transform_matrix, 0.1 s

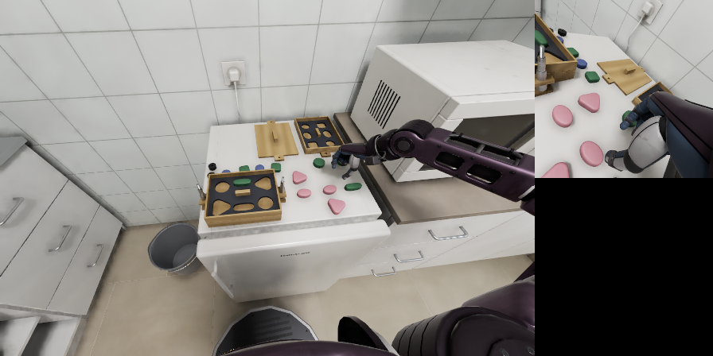R 469 -290 92, -5 17 -98, 96 30 1, 20, tips 13 16 104, 13 62 105, 5 37 63, -8 34 56, -17 33 50. Base. Camera 126 -16 514, 64 -11 -77, -17 -99 0
matrix: -0.292 0.955 -0.047 0.469 0.940 0.296 0.170 -0.290 0.176 0.005 -0.984 0.092; gripper: 0.020; thumb: 0.013 0.016 0.104; index: 0.013 0.062 0.105; middle: 0.005 0.037 0.063; ring: -0.008 0.034 0.056; little: -0.017 0.033 0.050
base: 0.000 0.000 0.000

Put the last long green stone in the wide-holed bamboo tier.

matrix: -0.141 0.990 -0.030 0.462 0.963 0.144 0.227 -0.337 0.229 0.003 -0.973 0.073; index: 0.013 0.062 0.106; middle: 0.005 0.037 0.062; ring: -0.008 0.034 0.055; little: -0.018 0.033 0.050
